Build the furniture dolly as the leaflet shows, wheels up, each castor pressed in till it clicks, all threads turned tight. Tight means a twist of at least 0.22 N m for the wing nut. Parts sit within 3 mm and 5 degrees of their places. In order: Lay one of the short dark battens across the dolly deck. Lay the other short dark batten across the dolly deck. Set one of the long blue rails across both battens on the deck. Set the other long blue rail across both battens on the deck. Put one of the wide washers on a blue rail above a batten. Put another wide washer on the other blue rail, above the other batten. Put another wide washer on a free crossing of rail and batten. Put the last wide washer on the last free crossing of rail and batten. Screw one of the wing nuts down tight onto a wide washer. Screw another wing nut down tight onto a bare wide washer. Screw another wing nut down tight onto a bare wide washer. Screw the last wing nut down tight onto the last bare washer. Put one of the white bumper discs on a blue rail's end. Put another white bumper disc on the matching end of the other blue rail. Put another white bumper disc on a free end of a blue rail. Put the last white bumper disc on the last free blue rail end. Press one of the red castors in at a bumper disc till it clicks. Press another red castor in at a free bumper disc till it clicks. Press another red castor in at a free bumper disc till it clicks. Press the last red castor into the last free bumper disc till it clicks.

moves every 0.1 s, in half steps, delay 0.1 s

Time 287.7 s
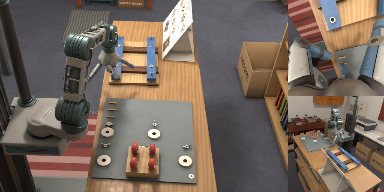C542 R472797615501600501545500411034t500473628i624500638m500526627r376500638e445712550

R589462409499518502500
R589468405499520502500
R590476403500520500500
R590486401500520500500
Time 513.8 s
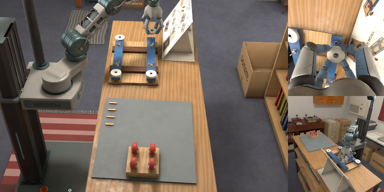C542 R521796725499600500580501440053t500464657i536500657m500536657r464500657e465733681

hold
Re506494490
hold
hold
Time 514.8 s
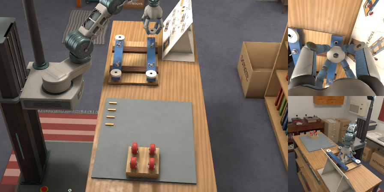C542 R521796725499600500580501440053t500464657i536500657m500536657r464500657e467731679

R499526513
R496544521
R494556525501500498500
R496552517
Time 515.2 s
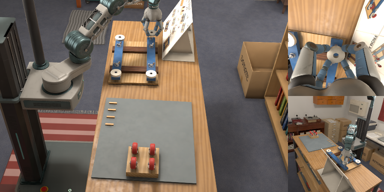C542 R521804729499600500580501440053t500464657i536500657m500536657r464500657e467734681

R498536506
R500518500
hold
R500502500
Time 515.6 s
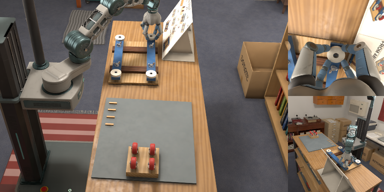C542 R521809730499600500580501440053t500464657i536500657m500536657r464500657e467735682

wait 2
R499502497
R500504496498500499500
R502504497
R502504501
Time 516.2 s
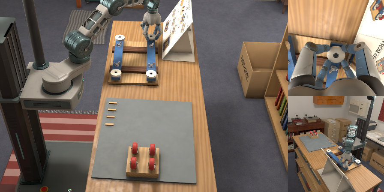C542 R521809729500600499580500440053t500464657i536500657m500536657r464500657e467735683

hold
R499502502
R497502501
R496504500
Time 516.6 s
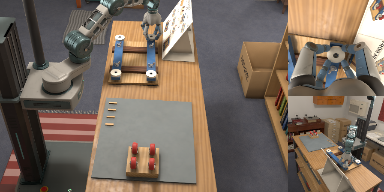C542 R521809730500600499580500440053t500464657i536500657m500536657r464500657e467736683

hold
R499502497
R502502497
hold
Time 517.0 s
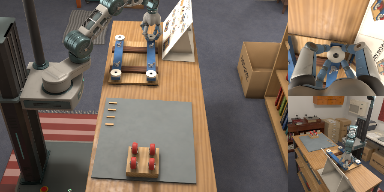C542 R520809730500600499580500440053t500464657i536500657m500536657r464500657e467735683

hold
R503502499
R502502501
hold
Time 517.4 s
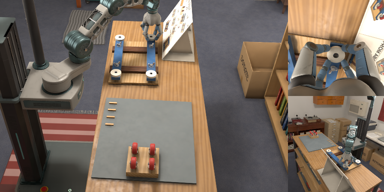C542 R521809730500600499580500440053t500464657i536500657m500536657r464500657e467736683

R497504501
hold
hold
R499502497
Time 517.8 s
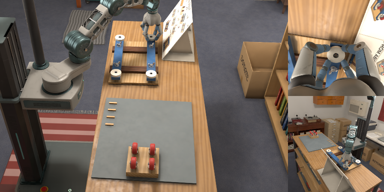C542 R521810730500600499580500440053t500464657i536500657m500536657r464500657e467736683

R499506497
R501512498
R501514498
R499512497
